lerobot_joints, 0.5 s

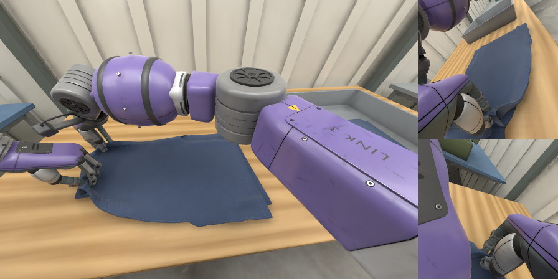R joints 128 -12 -91 64 -107 58 -147, 547 263 845, 0 -1 -100, 66 75 0, 2, tips 17 38 124, 23 55 125, 5 56 124, -13 52 122. L joints 91 86 -51 123 108 -62 -30, 423 254 847, -1 0 -100, -45 89 0, 0, tips 12 -45 122, 18 -58 126, 3 -58 126, -13 -51 123. Torso joints 263. Base. Head -9 43. Camera 210 -12 1150, 72 -11 -68, -15 -99 0
{"right_j1.pos": 128.3, "right_j2.pos": -12.4, "right_j3.pos": -91.0, "right_j4.pos": 64.0, "right_j5.pos": -107.1, "right_j6.pos": 57.7, "right_j7.pos": -146.7, "right_grip.pos": 2, "right_thumb_x.pos": 16.7, "right_thumb_y.pos": 38.5, "right_thumb_z.pos": 123.6, "right_index_x.pos": 22.6, "right_index_y.pos": 55.1, "right_index_z.pos": 125.0, "right_middle_x.pos": 4.8, "right_middle_y.pos": 56.2, "right_middle_z.pos": 124.3, "right_ring_x.pos": -12.7, "right_ring_y.pos": 51.5, "right_ring_z.pos": 122.1, "left_j1.pos": 91.1, "left_j2.pos": 85.6, "left_j3.pos": -51.2, "left_j4.pos": 123.0, "left_j5.pos": 108.0, "left_j6.pos": -61.8, "left_j7.pos": -30.3, "left_grip.pos": 0, "left_thumb_x.pos": 11.6, "left_thumb_y.pos": -44.6, "left_thumb_z.pos": 121.8, "left_index_x.pos": 17.7, "left_index_y.pos": -58.5, "left_index_z.pos": 126.1, "left_middle_x.pos": 2.9, "left_middle_y.pos": -57.7, "left_middle_z.pos": 126.3, "left_ring_x.pos": -13.1, "left_ring_y.pos": -50.9, "left_ring_z.pos": 122.5, "t1.pos": 263.4, "forward.pos": 0.0, "left.pos": 0.0, "turn_left.pos": 0.0, "pan.pos": -8.7, "tilt.pos": 43.1}

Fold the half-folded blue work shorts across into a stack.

{"right_j1.pos": 126.6, "right_j2.pos": -13.2, "right_j3.pos": -92.3, "right_j4.pos": 63.0, "right_j5.pos": -108.5, "right_j6.pos": 56.1, "right_j7.pos": -146.2, "right_grip.pos": 0, "right_thumb_x.pos": 18.7, "right_thumb_y.pos": 68.1, "right_thumb_z.pos": 109.2, "right_index_x.pos": 19.7, "right_index_y.pos": 39.0, "right_index_z.pos": 117.8, "right_middle_x.pos": 4.5, "right_middle_y.pos": 48.8, "right_middle_z.pos": 121.2, "right_ring_x.pos": -12.5, "right_ring_y.pos": 51.2, "right_ring_z.pos": 121.6, "left_j1.pos": 89.0, "left_j2.pos": 86.1, "left_j3.pos": -52.4, "left_j4.pos": 123.0, "left_j5.pos": 107.0, "left_j6.pos": -59.2, "left_j7.pos": -31.8, "left_grip.pos": 0, "left_thumb_x.pos": 16.6, "left_thumb_y.pos": -54.1, "left_thumb_z.pos": 117.3, "left_index_x.pos": 20.2, "left_index_y.pos": -46.5, "left_index_z.pos": 121.1, "left_middle_x.pos": 4.4, "left_middle_y.pos": -51.8, "left_middle_z.pos": 122.8, "left_ring_x.pos": -13.2, "left_ring_y.pos": -54.5, "left_ring_z.pos": 121.5, "t1.pos": 263.4, "forward.pos": 0.0, "left.pos": 0.0, "turn_left.pos": 0.0, "pan.pos": -8.8, "tilt.pos": 43.1}
